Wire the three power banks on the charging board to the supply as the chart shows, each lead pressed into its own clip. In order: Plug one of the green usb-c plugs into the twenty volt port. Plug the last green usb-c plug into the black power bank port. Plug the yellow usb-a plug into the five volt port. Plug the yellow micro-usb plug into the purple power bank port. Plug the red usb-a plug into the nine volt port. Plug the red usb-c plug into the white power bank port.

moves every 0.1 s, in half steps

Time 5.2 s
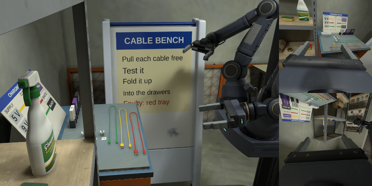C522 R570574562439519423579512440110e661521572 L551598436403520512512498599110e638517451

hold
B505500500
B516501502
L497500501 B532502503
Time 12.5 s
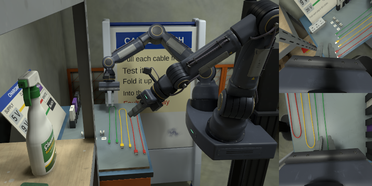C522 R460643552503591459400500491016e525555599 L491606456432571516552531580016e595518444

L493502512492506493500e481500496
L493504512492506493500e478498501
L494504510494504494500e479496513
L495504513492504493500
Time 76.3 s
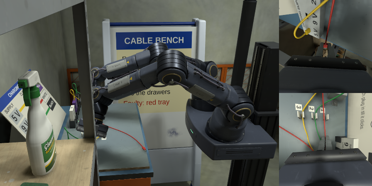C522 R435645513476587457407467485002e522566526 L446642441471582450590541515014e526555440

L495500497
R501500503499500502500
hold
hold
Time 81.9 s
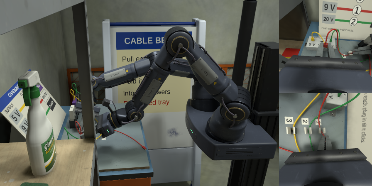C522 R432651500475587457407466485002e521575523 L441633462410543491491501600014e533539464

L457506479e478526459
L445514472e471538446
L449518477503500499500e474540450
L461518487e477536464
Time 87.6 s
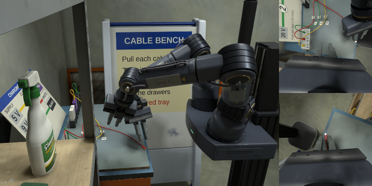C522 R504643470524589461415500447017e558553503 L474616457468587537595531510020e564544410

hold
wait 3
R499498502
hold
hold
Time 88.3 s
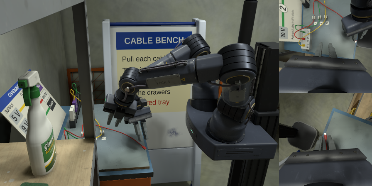C522 R504643470524589461415500447017e558553503 L473616457467587537595531510020e564544410

hold
R503518502500498500500
R504534500498494499500
R503540499
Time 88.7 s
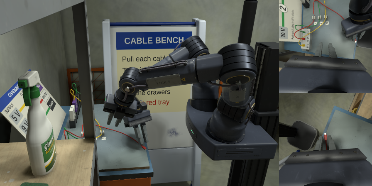C522 R504648470525589462416500445017e556555503 L474616457467587537595531510020e564544410

R502530501
R502520501
R501512503
hold
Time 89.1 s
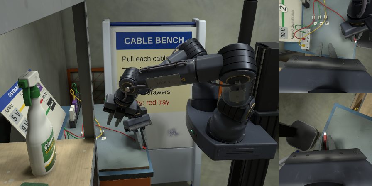C522 R504652470525589461417500445017e554557502 L474616457467587537595531510020e564544410

hold
R503502502500500500483
hold
hold
hold
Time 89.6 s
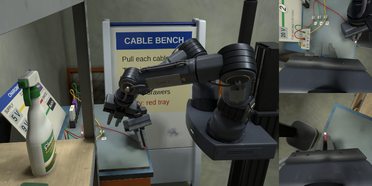C522 R504652470525589461417500445009e554557502 L474616457467587537595531510020e564544410

hold
hold
R498478511504498505500e516494496
R495452520508492514500
R485426538513484529500
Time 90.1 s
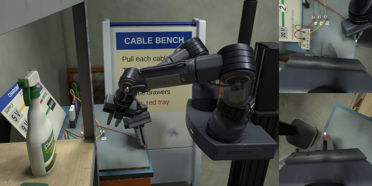C522 R503648471522591464418498443009e558555502 L473616457467587537595531510020e564544410

R473420554517478538500
R458420568520474544500
R445432574523474548500
R431444578523474548500
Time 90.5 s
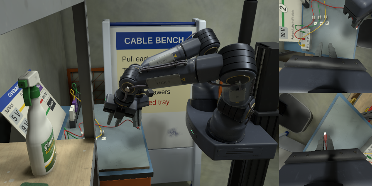C522 R495632484499598479432484429009e569547504 L474616457467587537595531510020e564544410

R423454575522474545500
R412462571521474547500
R405470563523474548500
R400478555523474548500
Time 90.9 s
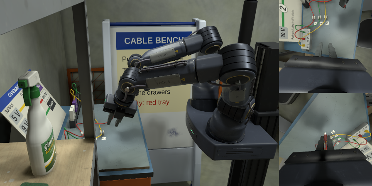C522 R478624498470595491453477415009e571545504 L473616457467587537595531510020e564544410

R392482550523474548500
R387488543521474547500
R386492533520472549500
R386494524522472550500
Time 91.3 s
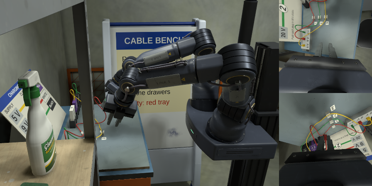C522 R455622507442581497478480405009e563548505 L473616457467587537595531510020e564544410

R385496518522472550500
R386498509520472549500
R389502507519474546500
R410498503518478541500
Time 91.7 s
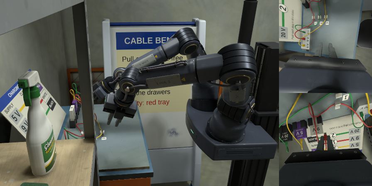C522 R431622510419558495501493400009e547548514 L473616457467587537594531510020e564544410

R436494499513484533500
R465490496504490521500
hold
R500498500499498502500
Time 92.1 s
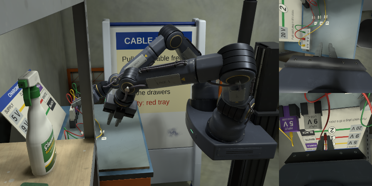C522 R422621509411545491510500400009e535546528 L473616457467587537594531510020e564544410

hold
R502500504
hold
hold
hold
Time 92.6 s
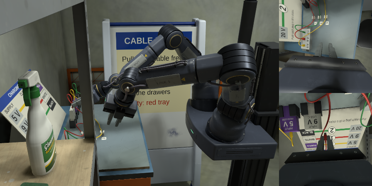C522 R422621509411545491510500401009e535546529 L473616457467587537595531510020e564544410

hold
R495506513
R488514525499500497500
R485514538
R488508540
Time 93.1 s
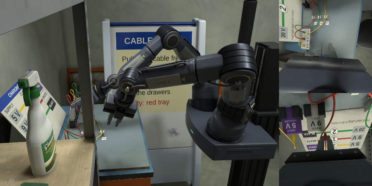C522 R420623513412547491510500400009e532547533 L473616457467587537595531510020e564544410

R494502538
R496500530
R498500520
R499500509
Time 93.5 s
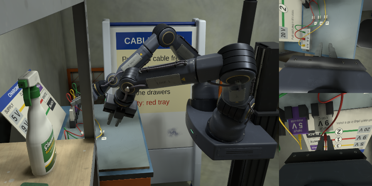C522 R419624519412547491510500401009e529546540 L473616457467587537595531510020e564544410

R501502505
R501502503
R501504503
R502504501
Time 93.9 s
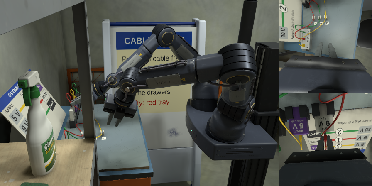C522 R418625520412546491510500401009e528547540 L474616457467587537595531510020e564544410

R502508501
R502512501
R503516502
R505520503
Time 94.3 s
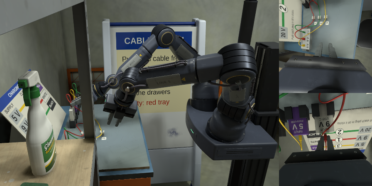C522 R418625520411545491510500400009e528547541 L474616457467587537594531510020e564544410

R505526503
R505530503
hold
hold
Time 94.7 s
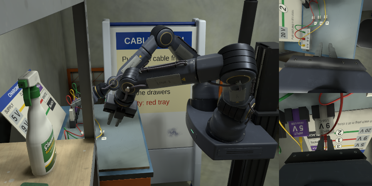C522 R418626520411544491510500400009e526548542 L474616457467587537594531510020e564544410

R505522503501500494500
hold
R503514502
R502504501500500493511
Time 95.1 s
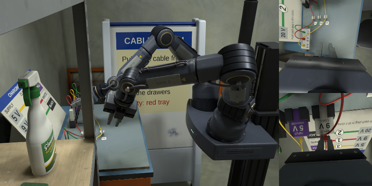C522 R418626520411544491510500400009e527548541 L474616457467587537595531510020e564544409

R502500501
hold
R503498502
hold
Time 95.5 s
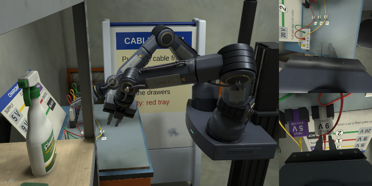C522 R418626519412546491510500400020e527548540 L473616457467587537595531510020e564544410

hold
hold
R511492504
R525484505
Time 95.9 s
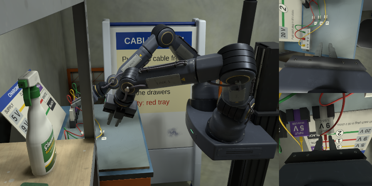C522 R420626520412546491509500400020e528547540 L473616457467587537595531510020e564544410

R552470507500500496500
R577460508503500488500e566442486
R592452510503500483500e587436475
R593452511501500482500e595444468
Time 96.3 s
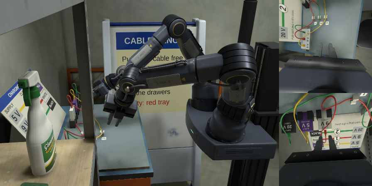C522 R435618521416554492510500400020e540536539 L474616457467587537595531510020e564544410

R594450514502500480500
R594450514502500480500
R583454509502500480500
R565466508501500482500
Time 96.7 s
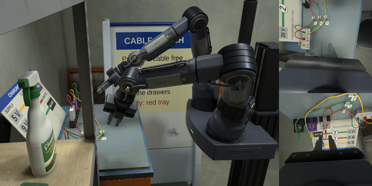C522 R452608523424564492510500401020e561528531 L474616457467587537595531510020e564544410

R536480505503502488500
R516492505501502494500
hold
hold
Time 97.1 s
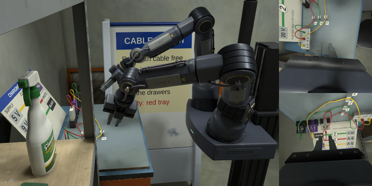C522 R455607523427568493510500400020e567528526 L473616457467587537595531510020e564544410

hold
hold
hold
hold
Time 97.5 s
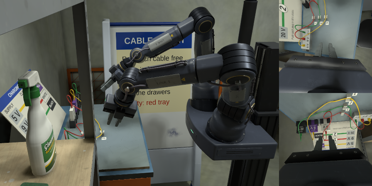C522 R455607523427568493509500400020e567528526 L473616457467587537595531510020e564544410

hold
hold
hold
hold
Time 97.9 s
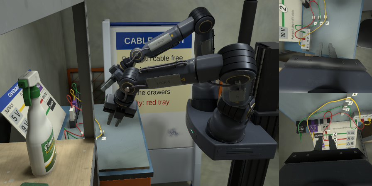C522 R455607523427568493509500400020e567528526 L473616457467587537595531510020e564544410

done
